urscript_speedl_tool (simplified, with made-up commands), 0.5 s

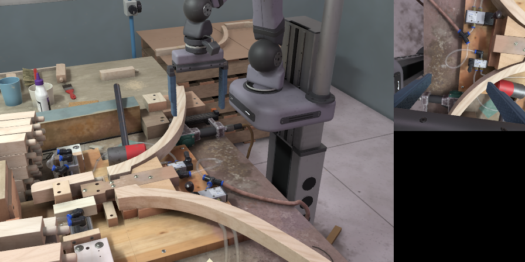R 1 511 1067, 0 100 0, -95 0 -32, 128. Camera 1530, 0 48 88, 100 0 0

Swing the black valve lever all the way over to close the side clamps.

halt
